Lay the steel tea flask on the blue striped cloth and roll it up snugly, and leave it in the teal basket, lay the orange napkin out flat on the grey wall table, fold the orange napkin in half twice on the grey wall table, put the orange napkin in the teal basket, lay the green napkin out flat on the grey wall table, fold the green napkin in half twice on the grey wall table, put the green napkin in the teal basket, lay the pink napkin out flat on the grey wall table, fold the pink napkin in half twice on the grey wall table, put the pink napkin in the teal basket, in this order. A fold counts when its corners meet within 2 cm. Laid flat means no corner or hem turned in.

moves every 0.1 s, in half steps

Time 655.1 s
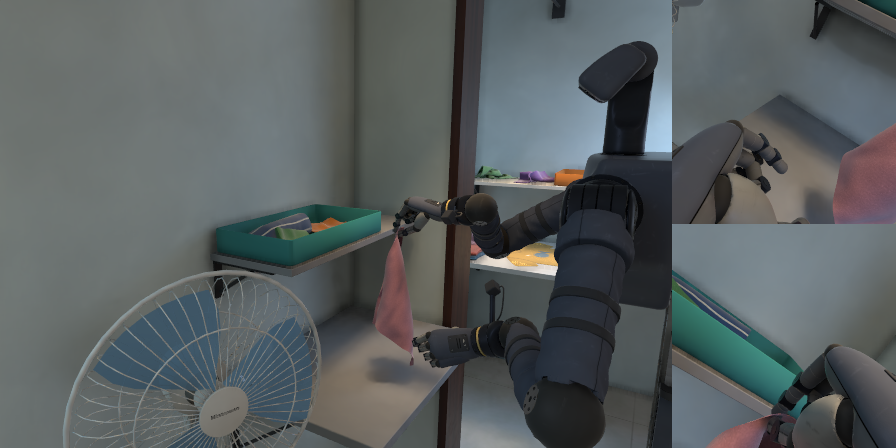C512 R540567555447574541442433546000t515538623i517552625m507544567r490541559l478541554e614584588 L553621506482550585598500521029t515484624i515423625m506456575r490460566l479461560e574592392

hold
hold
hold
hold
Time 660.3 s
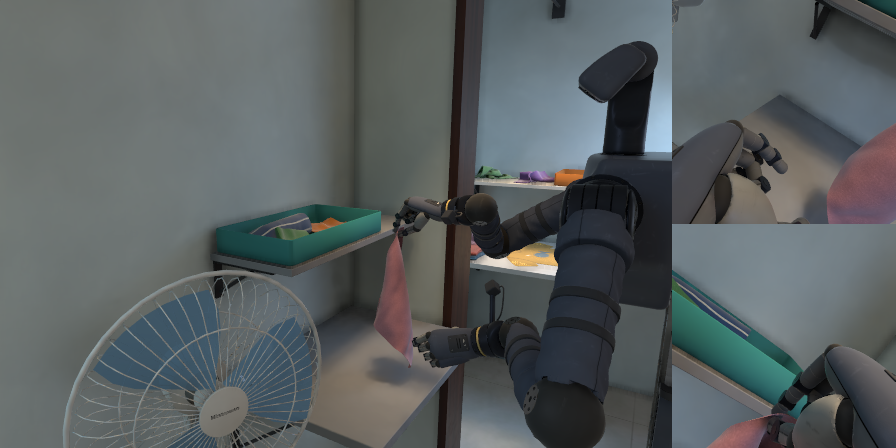C512 R540567555447574541442433546000t515538623i517552625m507544567r490541559l478541554e614584588 L553621506482550585598500521029t515484624i515423625m506456575r490460566l479461560e574592392

hold
hold
hold
hold
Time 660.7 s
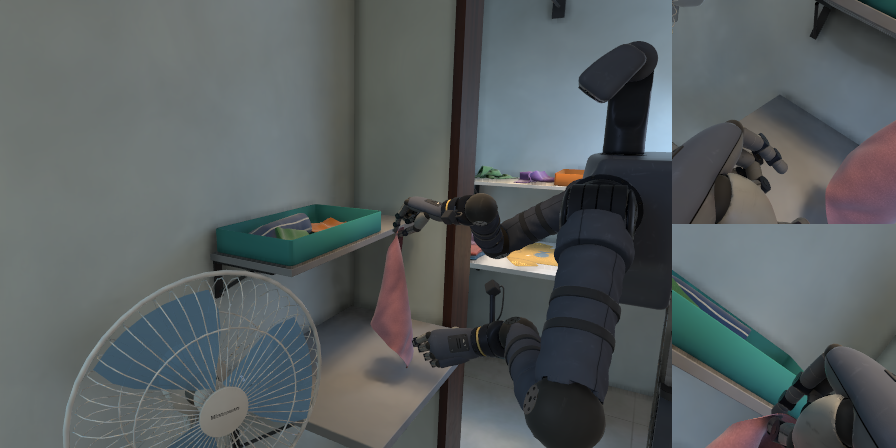C512 R540567555447574541442433546000t515538623i517552625m507544567r490541559l478541554e614584588 L553621506482550585598500521029t515484624i515423625m506456575r490460566l479461560e574592392

hold
hold
hold
hold
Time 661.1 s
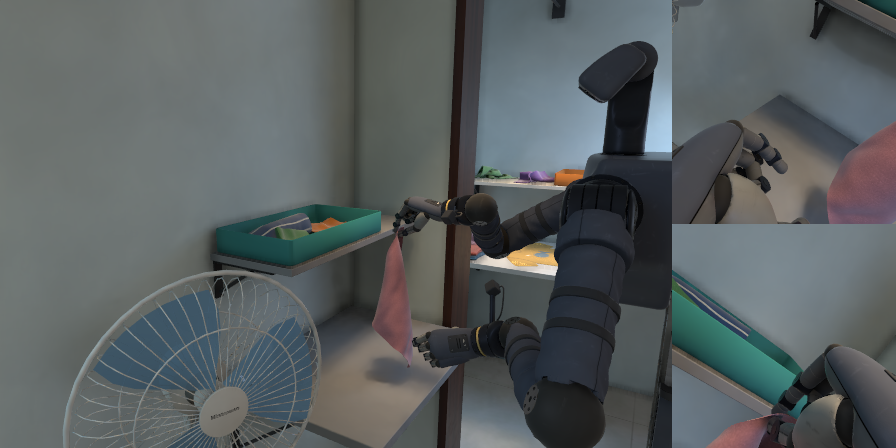C512 R540567555447574541442433546000t515538623i517552625m507544567r490541559l478541554e614584588 L553621506482550585598500521029t515484624i515423625m506456575r490460566l479461560e574592392

hold
hold
hold
hold
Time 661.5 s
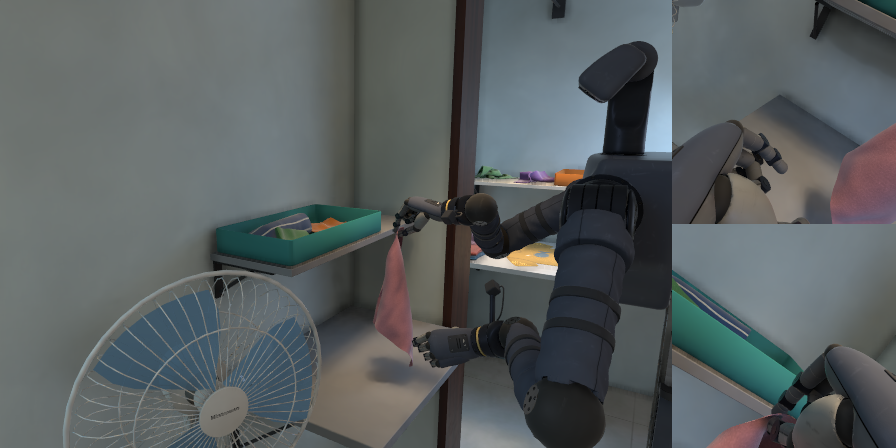C512 R540567555447574541442433546000t515538623i517552625m507544567r490541559l478541554e614584588 L553621506482550585598500521029t515484624i515423625m506456575r490460566l479461560e574592392

hold
hold
hold
hold
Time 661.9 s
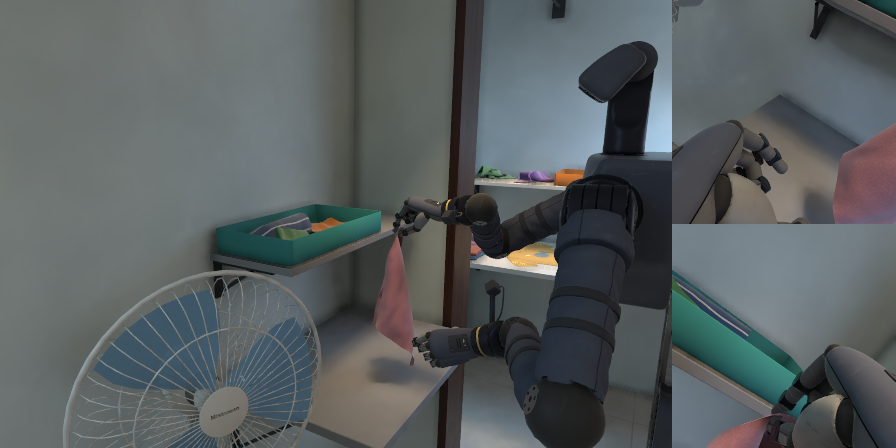C512 R540567555447574541442433546000t515538623i517552625m507544567r490541559l478541554e614584588 L553621506482550585598500521029t515484624i515423625m506456575r490460566l479461560e574592392

hold
hold
hold
hold
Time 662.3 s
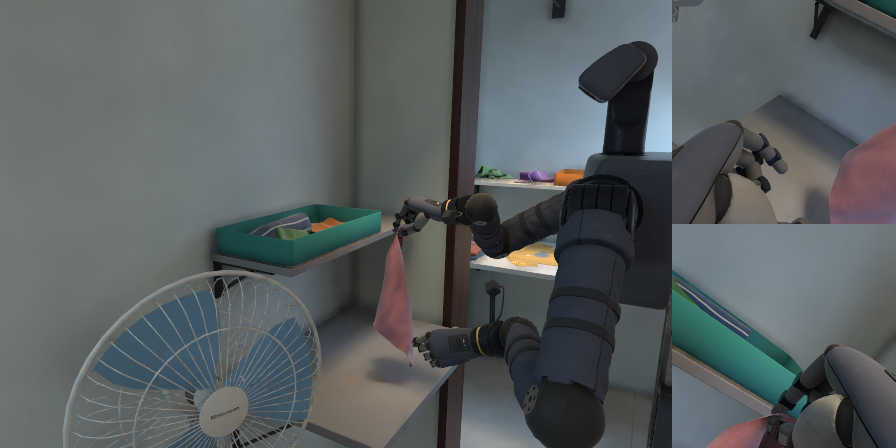C512 R540567555447574541442433546000t515538623i517552625m507544567r490541559l478541554e614584588 L553621506482550585598500521029t515484624i515423625m506456575r490460566l479461560e574592392

hold
hold
hold
hold
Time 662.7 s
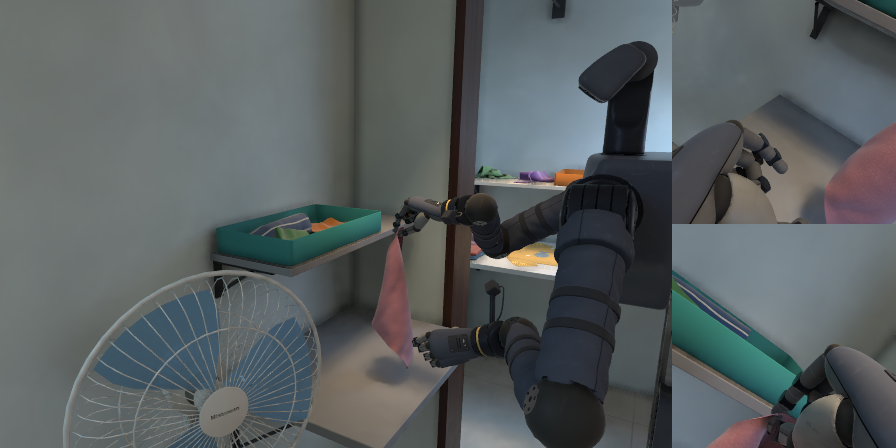C512 R540567555447574541442433546000t515538623i517552625m507544567r490541559l478541554e614584588 L553621506482550585598500521029t515484624i515423625m506456575r490460566l479461560e574592392

hold
hold
hold
hold
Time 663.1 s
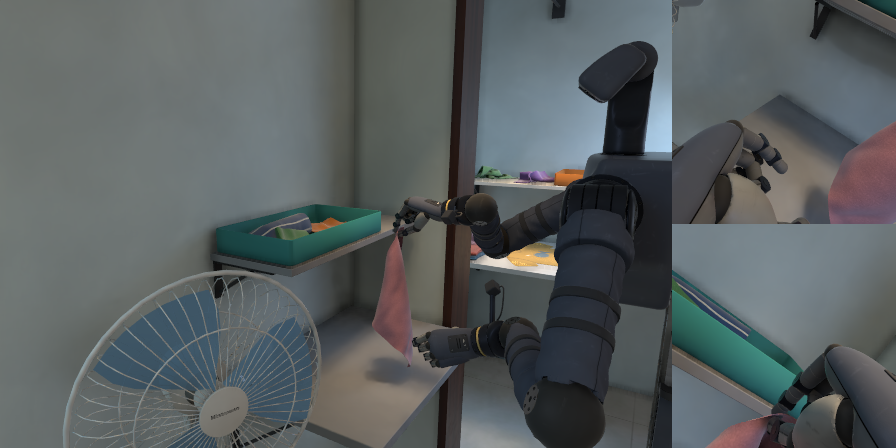C512 R540567555447574541442433546000t515538623i517552625m507544567r490541559l478541554e614584588 L553621506482550585598500521029t515484624i515423625m506456575r490460566l479461560e574592392

hold
hold
hold
hold
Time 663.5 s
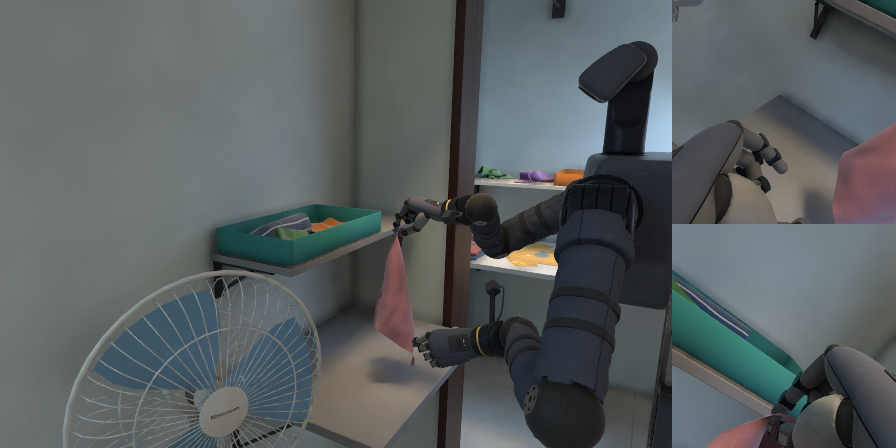C512 R540567555447574541442433546000t515538623i517552625m507544567r490541559l478541554e614584588 L553621506482550585598500521029t515484624i515423625m506456575r490460566l479461560e574592392

hold
hold
hold
hold
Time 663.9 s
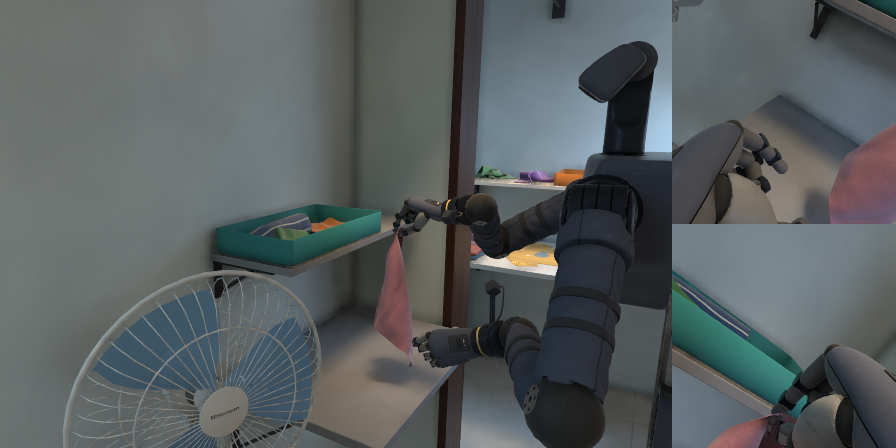C512 R540567555447574541442433546000t515538623i517552625m507544567r490541559l478541554e614584588 L553621506482550585598500521029t515484624i515423625m506456575r490460566l479461560e574592392

hold
hold
hold
hold
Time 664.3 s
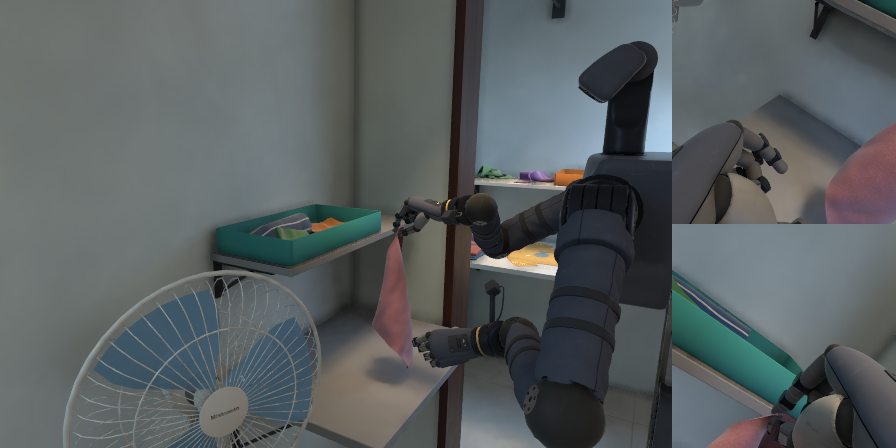C512 R540567555447574541442433546000t515538623i517552625m507544567r490541559l478541554e614584588 L553621506482550585598500521029t515484624i515423625m506456575r490460566l479461560e574592392

hold
hold
hold
hold
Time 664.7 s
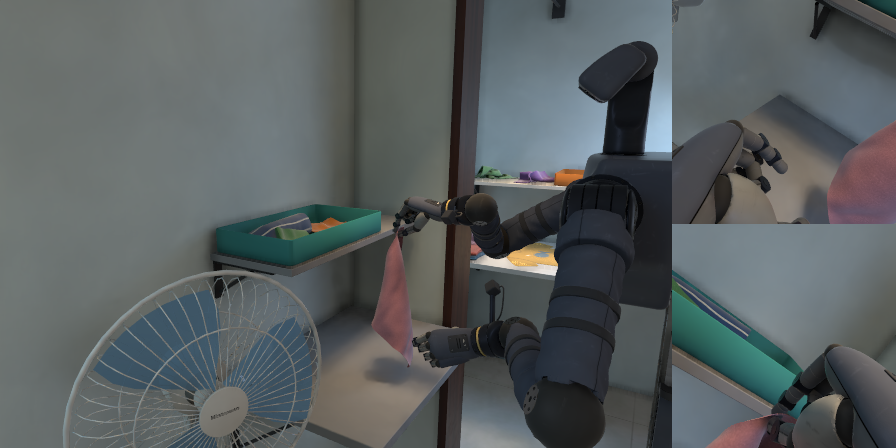C512 R540567555447574541442433546000t515538623i517552625m507544567r490541559l478541554e614584588 L553621506482550585598500521029t515484624i515423625m506456575r490460566l479461560e574592392

hold
hold
hold
hold
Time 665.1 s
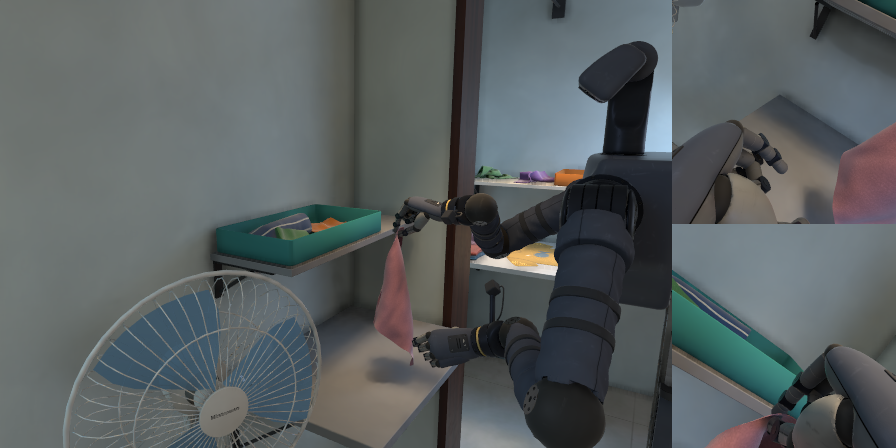C512 R540567555447574541442433546000t515538623i517552625m507544567r490541559l478541554e614584588 L553621506482550585598500521029t515484624i515423625m506456575r490460566l479461560e574592392

hold
hold
hold
hold
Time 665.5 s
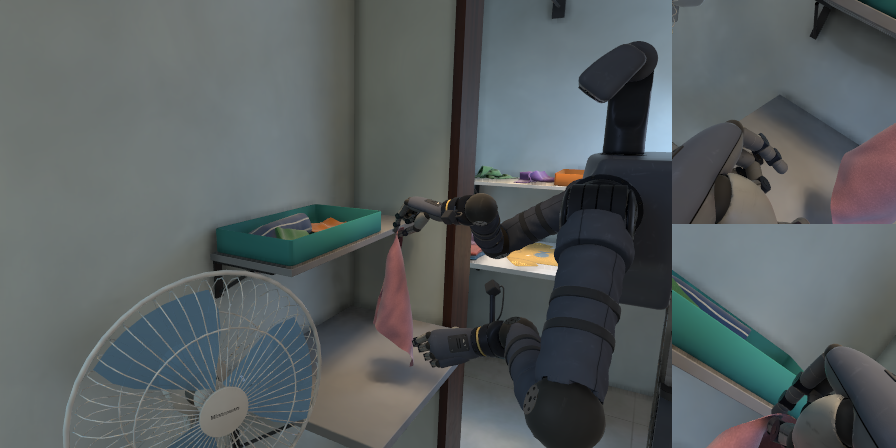C512 R540567555447574541442433546000t515538623i517552625m507544567r490541559l478541554e614584588 L553621506482550585598500521029t515484624i515423625m506456575r490460566l479461560e574592392

hold
hold
hold
hold
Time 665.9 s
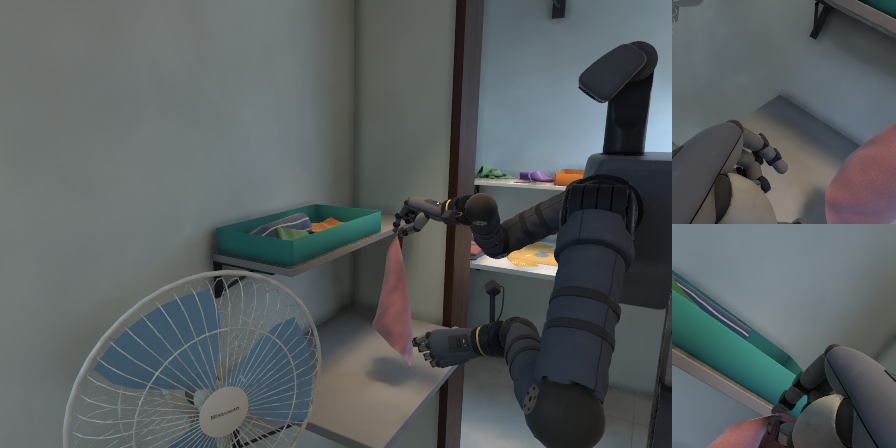C512 R540567555447574541442433546000t515538623i517552625m507544567r490541559l478541554e614584588 L553621506482550585598500521029t515484624i515423625m506456575r490460566l479461560e574592392

hold
hold
hold
hold
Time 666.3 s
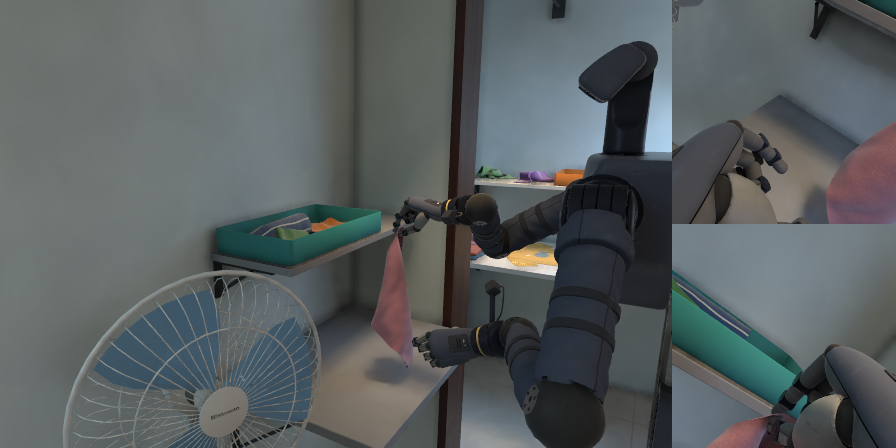C512 R540567555447574541442433546000t515538623i517552625m507544567r490541559l478541554e614584588 L553621506482550585598500521029t515484624i515423625m506456575r490460566l479461560e574592392

hold
hold
hold
hold
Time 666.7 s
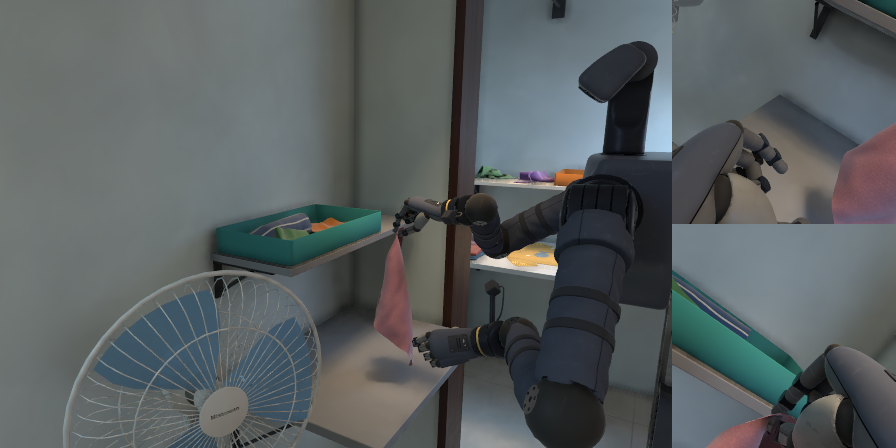C512 R540567555447574541442433546000t515538623i517552625m507544567r490541559l478541554e614584588 L553621506482550585598500521029t515484624i515423625m506456575r490460566l479461560e574592392

hold
hold
hold
hold
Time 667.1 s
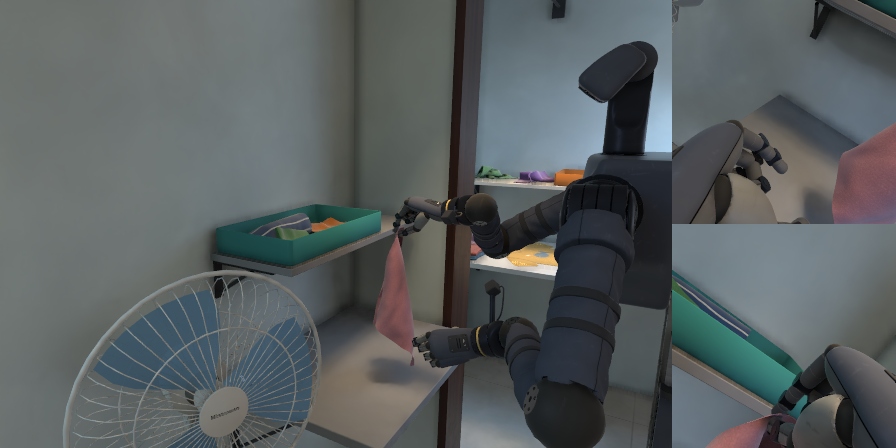C512 R540567555447574541442433546000t515538623i517552625m507544567r490541559l478541554e614584588 L553621506482550585598500521029t515484624i515423625m506456575r490460566l479461560e574592392

hold
hold
R502500501500496500500 L496498499500504500500
R504500500500490500500 L491498496500506500500
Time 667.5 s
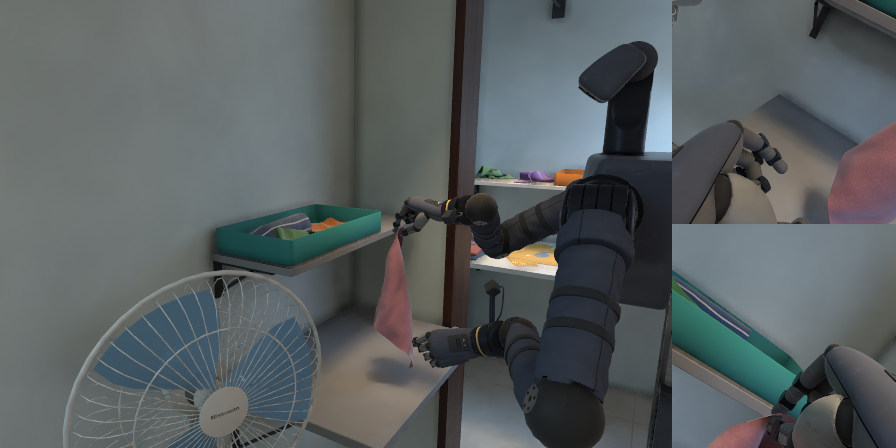C512 R540567555446574540441433545000t515538623i517552625m507544567r490541559l478541554e615584588 L553621506483550585598500520029t515484624i515423625m506456575r490460566l479461560e574591392

R506500500500486500500 L486498497500510500500
R508500501500482500500 L482500495500514500500
R509500499500478500500 L481500495500514500500
R507500498500478500500 L482498495500514500500
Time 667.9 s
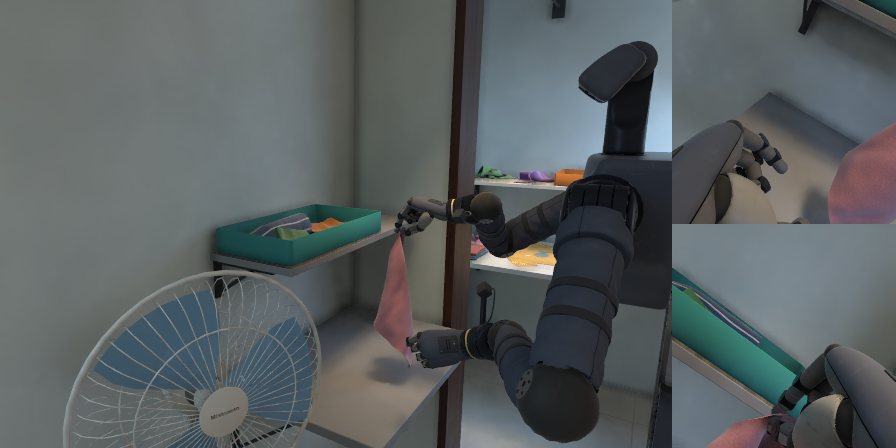C512 R541567554442574533435433536000t515538623i517552625m507544567r490541559l478541554e620584593 L549621505490550586599500511029t515484624i515423625m506456575r490460566l479461560e570584389

R506500500500478500500 L484498496502514501500
R508500501500478500500 L482498495503514499500
R509500499500478500500e534490528 L482498495501514498500
R506498500498480499500e533486532 L484498498500514500500
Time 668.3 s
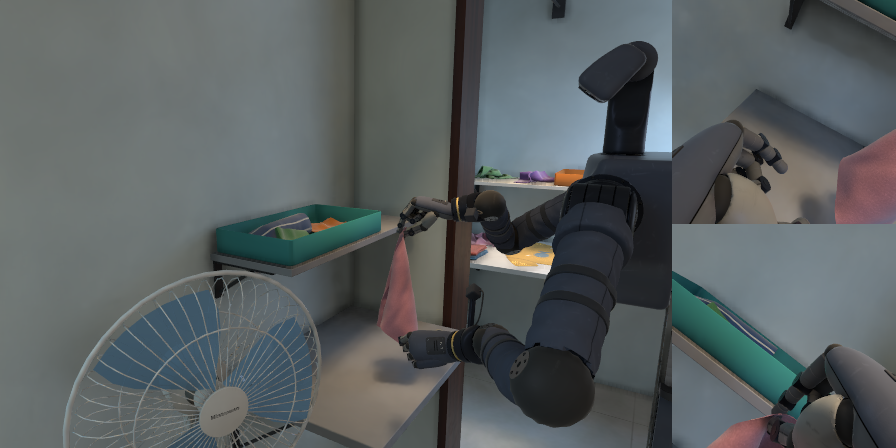C512 R543567554437574523430433525000t515538623i517552625m507544567r490541559l478541554e628583600 L546621504500549587600499500029t515484624i515423625m506456575r490460566l479461560e566577386

R506498502498480499500 L484498498500514500500
R506500500500478500500 L484498498500514500500
R506500500500478500500 L484498498500514500500
R506500500499478502500 L486498499500514500500
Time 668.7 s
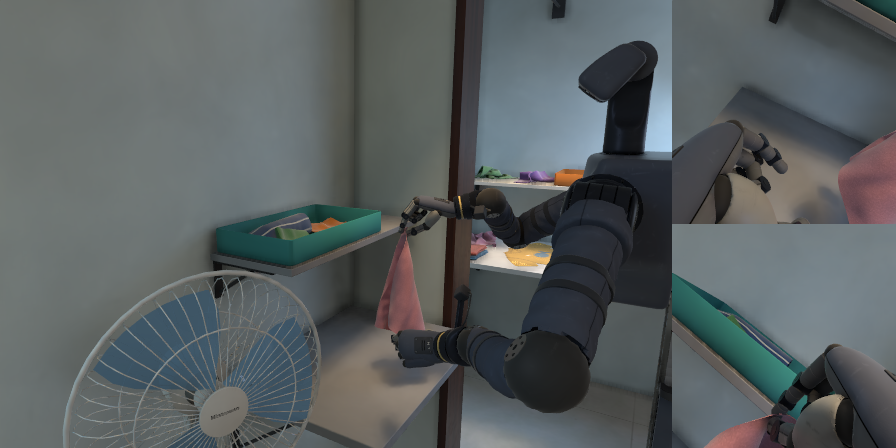C512 R544567553435575512427433514000t515538623i517552625m507544567r490541559l478541554e635580606 L543620504509549587599499490029t515484624i515423625m506456575r490460566l479461560e563572384

R504500500499478502500 L486498499500514500500
R504500501500480500500 L483498500502514501500
R504498501500480500500 L483498500502514501500e501494496
R504498501500478500500 L485498501500514500500e503498497
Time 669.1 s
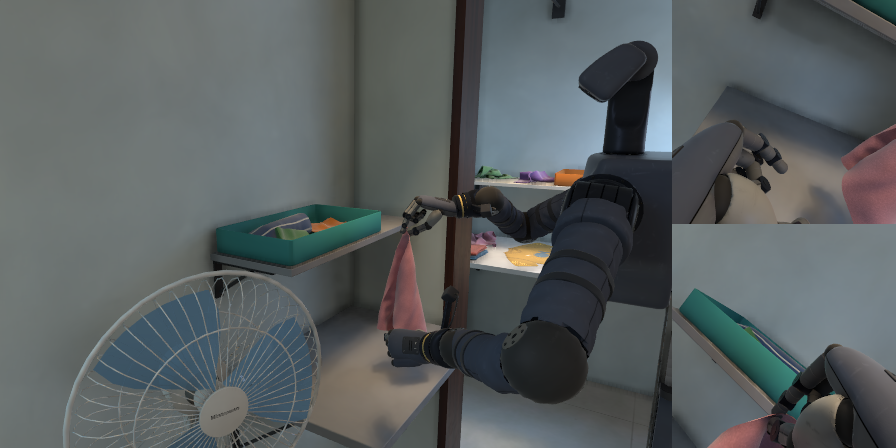C512 R545567553433574502426433502000t515538623i517552625m507544567r490541559l478541554e643577611 L539620503519548586598500479029t515484624i515423625m506456575r490460566l479461560e562569384

R506500502498478499500 L487500501500512500500
R506500502498478499500t500504499 L487498501500512500500
R504500501500478500500t500503499 L486498503500514500500
R502500501500478500500 L486498503500514500500
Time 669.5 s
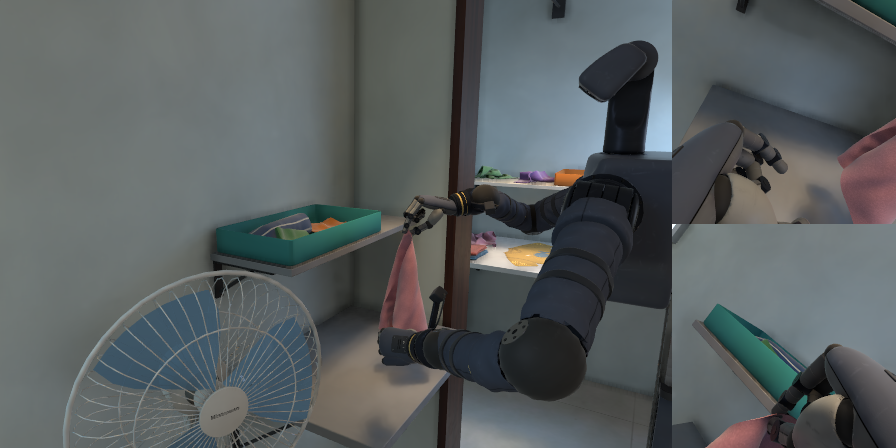C512 R546567553434574490426433489000t515539623i517552625m507544567r490541559l478541554e650572615 L537620504528548583595500469029t515484624i515423625m506456575r490460566l479461560e561568384

R502502501500480500500 L488498504500514500500
R502500501500480500500 L488498504500514500500
R502498501500478500500 L488498504501514498500
R504500501500478500500 L489498506503514499500
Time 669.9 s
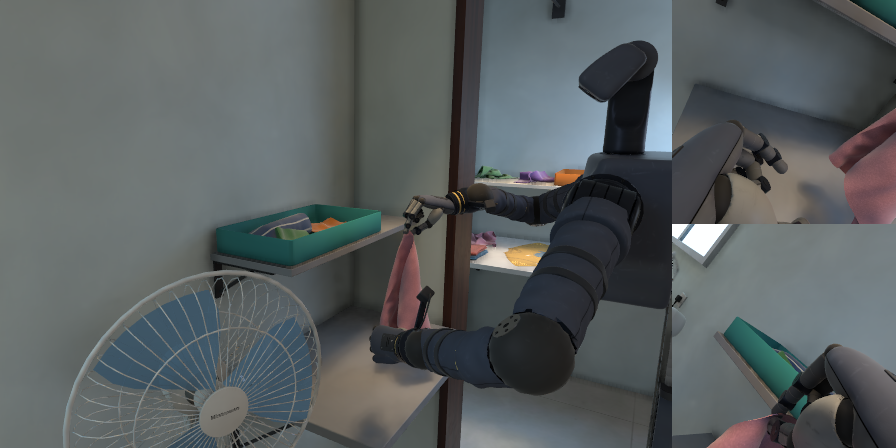C512 R546567552437575480429433477000t515538623i517552625m507544567r490541559l478541554e654566619 L534619505537548580591499459029t515484624i515423625m506456575r490460566l479461560e559567385

R504500501500478500500 L489498506502514501500
R501500503500478500500 L487498506500514500500
R499500502498478499500e504440517 L487498506500514500500e477488515
R500500500498480499500 L489498506500514500500
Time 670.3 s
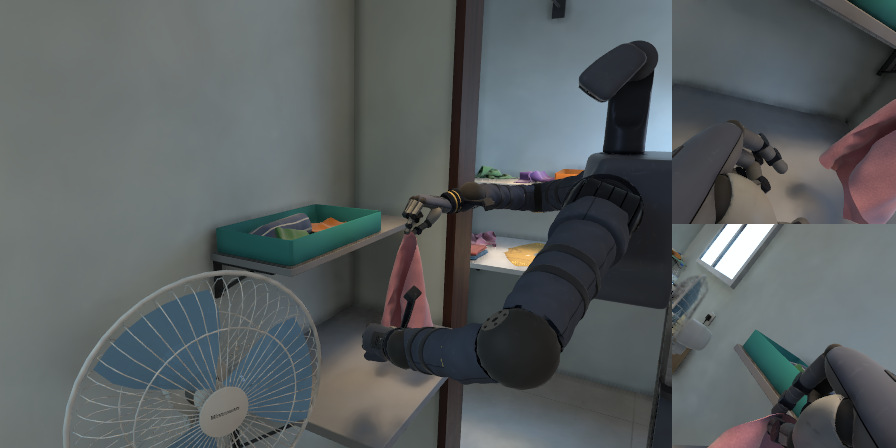C512 R547567552441575469434433466000t515538623i517552625m507544567r490541559l478541554e655555622 L532619506545547576586500449029t515484624i515423625m506456575r490460566l479461560e555566388

R502500501500484500500 L490498505500512500500
R503500499500486500500 L494500504500510500500
R501498492498486499500e483406504 L495500502500508500500e494500504
R499498497500490500500e478382496 L495498502500506500500e493500508
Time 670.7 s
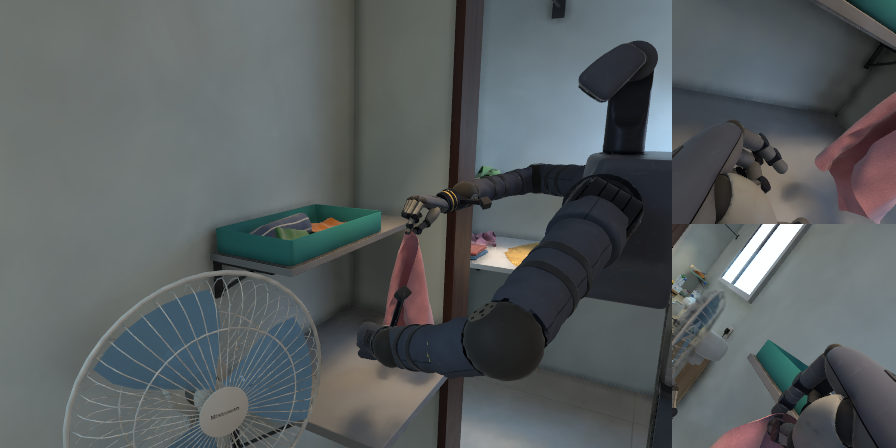C512 R547567551445574462438433459000t515538623i517552625m507544567r490541559l478541554e654539624 L530619507551547572581500442029t515484624i515423625m506456575r490460566l479461560e552565390

R497500503500492500500e472378485 L493500502500506500500
R500500504500492500500e476396480 L492500503500506500500
R504500506501494498500
hold
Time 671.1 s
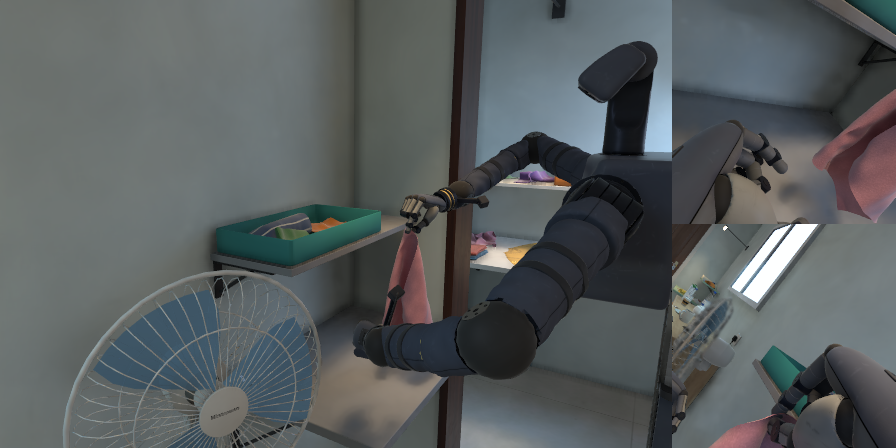C512 R547567552446574459441433455000t515538623i517552625m507544567r490541559l478541554e649518620 L529618507554547570579500439029t515484624i515423625m506456575r490460566l479461560e551565392

hold
hold
hold
hold
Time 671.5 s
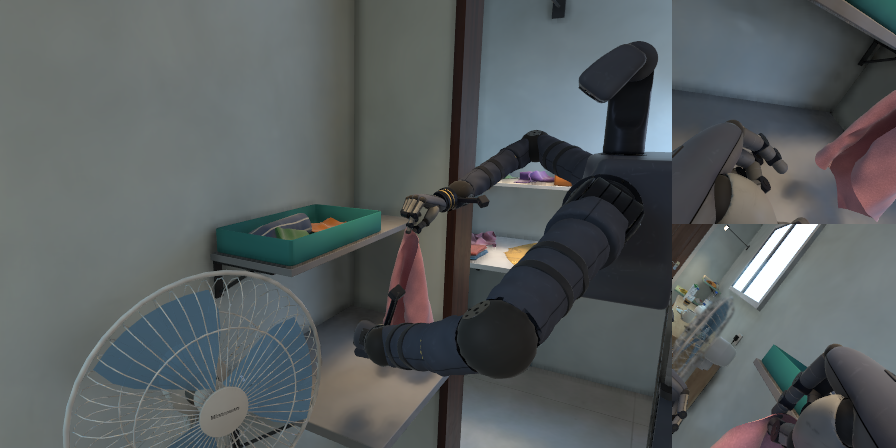C512 R547567553447574459441433455000t515538623i517552625m507544567r490541559l478541554e649518620 L529618507554547570579500439029t515484624i515423625m506456575r490460566l479461560e551565392

hold
hold
hold
hold
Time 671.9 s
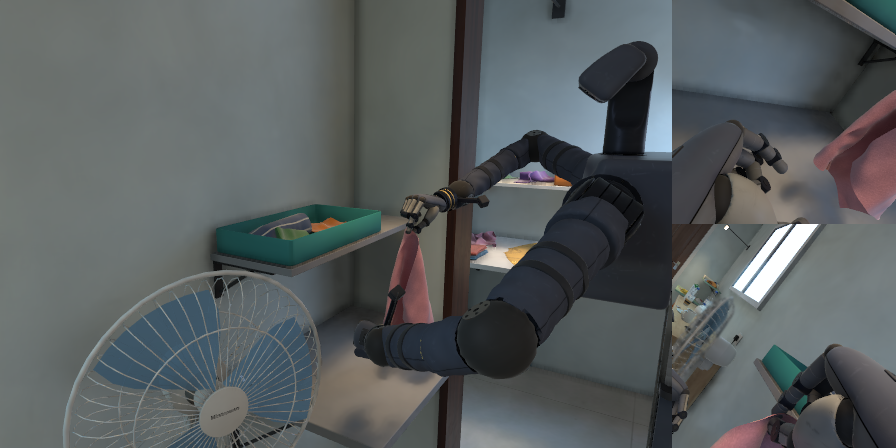C512 R547567553447574459441433455000t515538623i517552625m507544567r490541559l478541554e649518620 L529619507554547570579500439029t515484624i515423625m506456575r490460566l479461560e551565392

hold
hold
hold
R500500500
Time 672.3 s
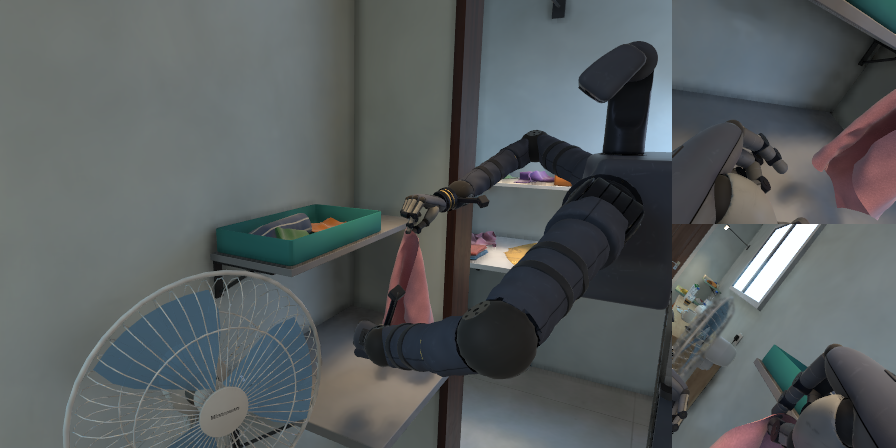C512 R547567552447574459441433455000t515538623i517552625m507544567r490541559l478541554e649518620 L529619507554547570579500439029t515484624i515423625m506456575r490460566l479461560e551565392

hold
hold
hold
hold
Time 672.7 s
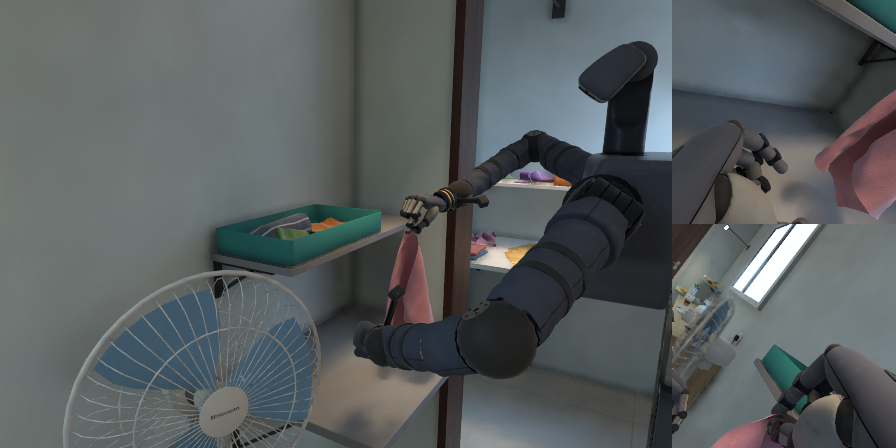C512 R547567552447574459441433455000t515538623i517552625m507544567r490541559l478541554e649518620 L529619507554547570579500439029t515484624i515423625m506456575r490460566l479461560e551565392

hold
hold
hold
hold
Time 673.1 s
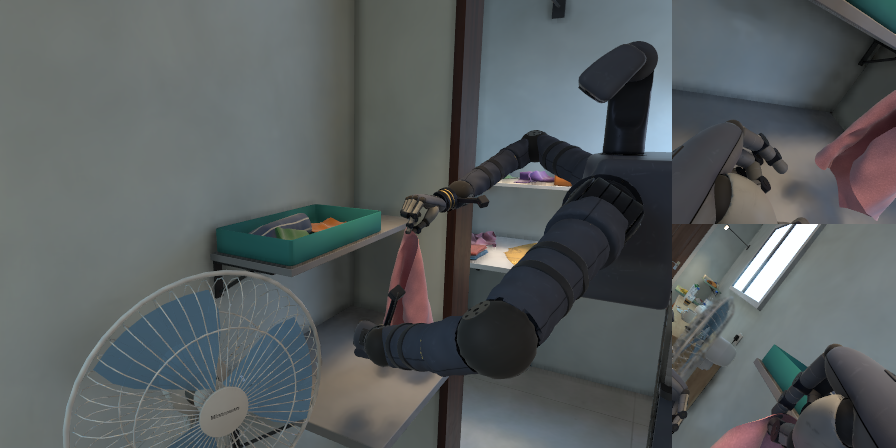C512 R547567552447574459441433455000t515538623i517552625m507544567r490541559l478541554e649518620 L529619507554547570579500439029t515484624i515423625m506456575r490460566l479461560e551565392

hold
hold
hold
hold
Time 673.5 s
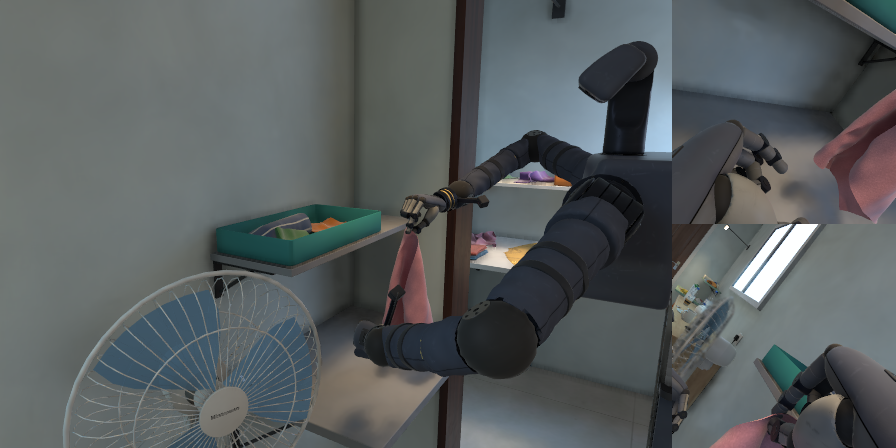C512 R547567552447574459441433455000t515538623i517552625m507544567r490541559l478541554e649518620 L529619507554547570579500439029t515484624i515423625m506456575r490460566l479461560e551565392

hold
hold
hold
hold
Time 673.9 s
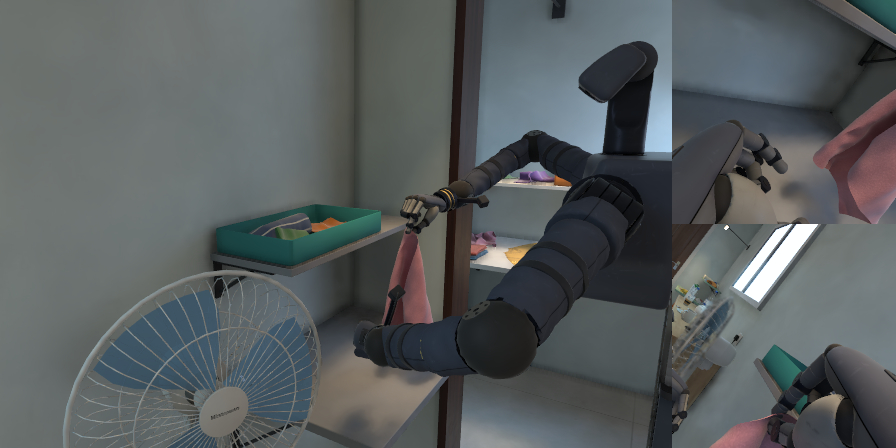C512 R547567552447574459441433455000t515538623i517552625m507544567r490541559l478541554e649518620 L529619507554547570579500439029t515484624i515423625m506456575r490460566l479461560e551565392

hold
hold
hold
hold
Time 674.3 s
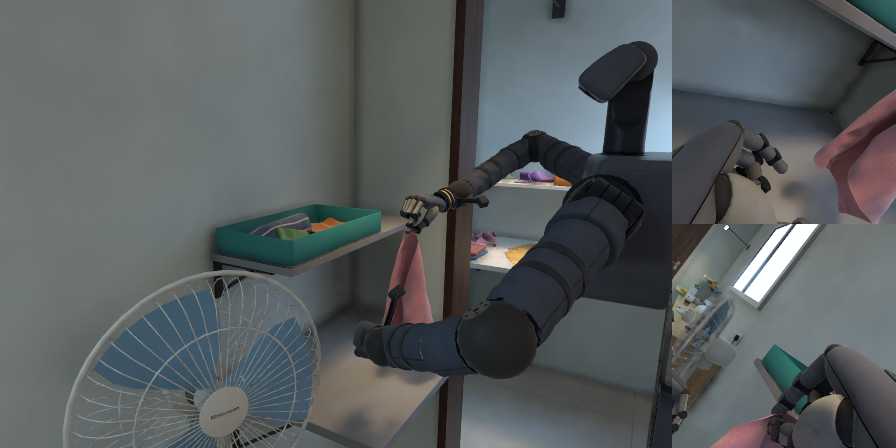C512 R547567552447574459441433455000t515538623i517552625m507544567r490541559l478541554e649518620 L529619507554547570579500439029t515484624i515423625m506456575r490460566l479461560e551565392

hold
hold
hold
hold
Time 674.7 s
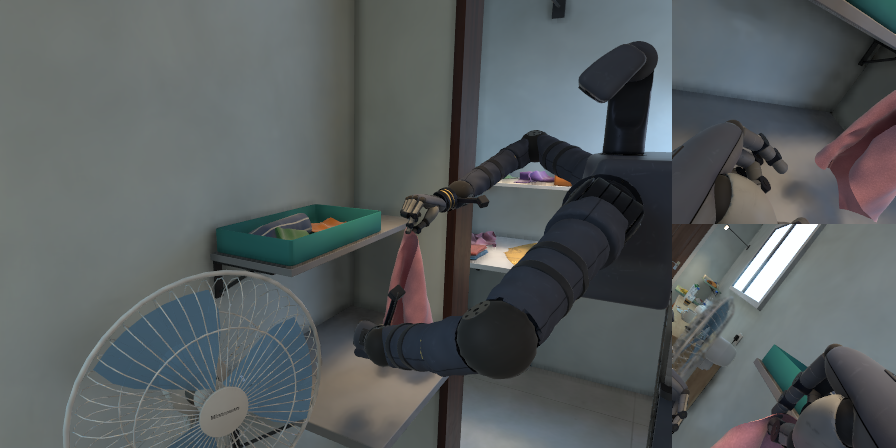C512 R547567552447574459441433455000t515538623i517552625m507544567r490541559l478541554e649518620 L529619507554547570579500439029t515484624i515423625m506456575r490460566l479461560e551565392

hold
hold
hold
hold
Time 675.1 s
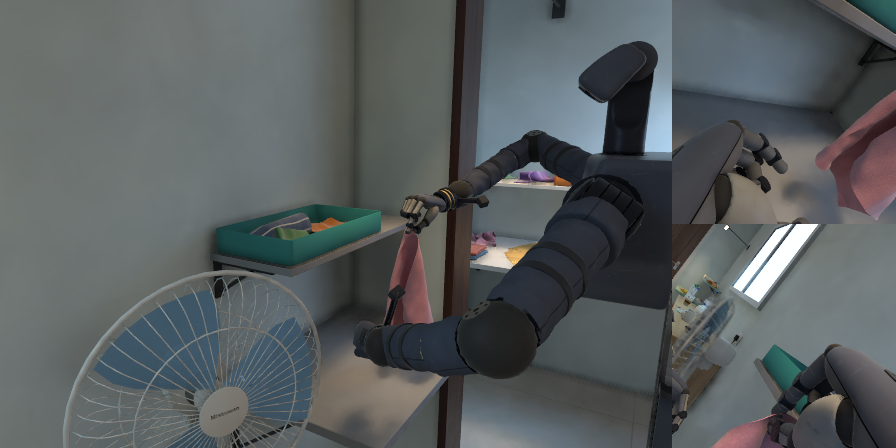C512 R547567552447574459441433455000t515538623i517552625m507544567r490541559l478541554e649518620 L529619507554547570579500439029t515484624i515423625m506456575r490460566l479461560e551565392

hold
hold
hold
hold
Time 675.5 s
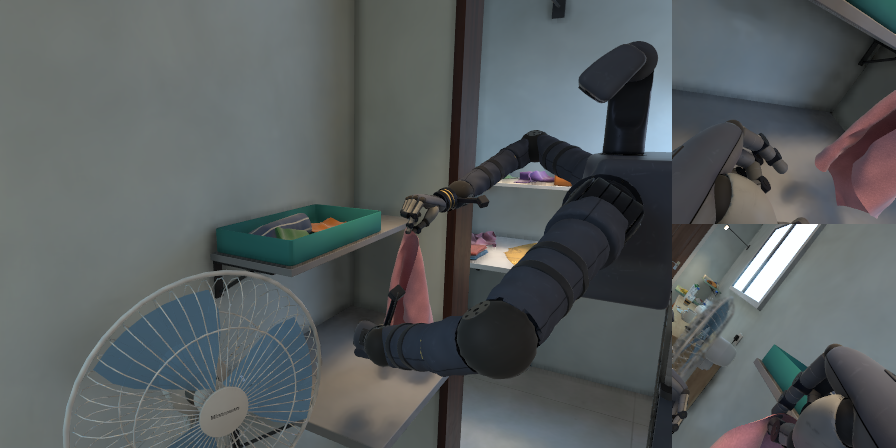C512 R547567552447574459441433455000t515538623i517552625m507544567r490541559l478541554e649518620 L529619507554547570579500439029t515484624i515423625m506456575r490460566l479461560e551565392

hold
hold
hold
hold
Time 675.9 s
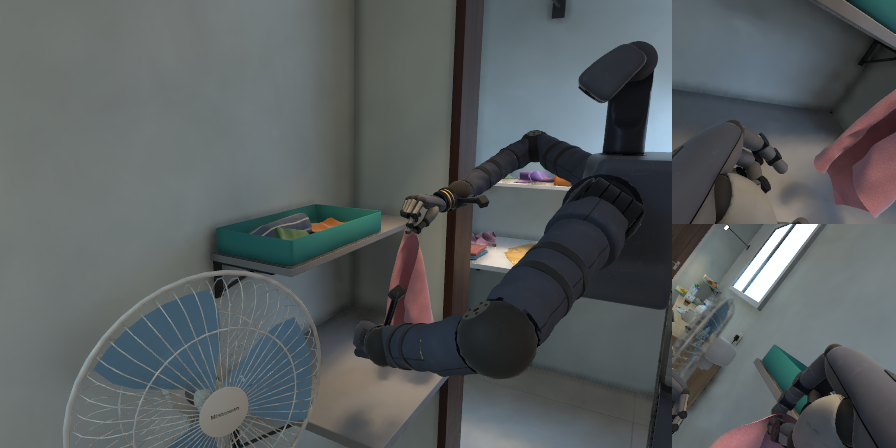C512 R547567552447574459441433455000t515538623i517552625m507544567r490541559l478541554e649518620 L529619507554547570579500439029t515484624i515423625m506456575r490460566l479461560e551565392

hold
hold
hold
L504490506502502501500
